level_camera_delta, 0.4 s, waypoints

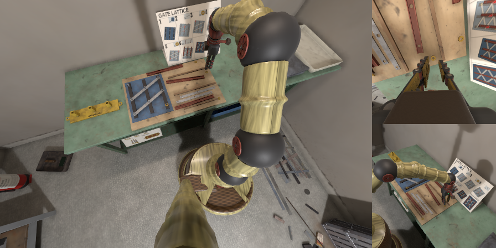R 146 626 663, 0 99 11, -10 -11 99, 27. Base. Camera 714, 0 93 36, 100 0 0

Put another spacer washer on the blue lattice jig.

R505526505489504499500 B500500500
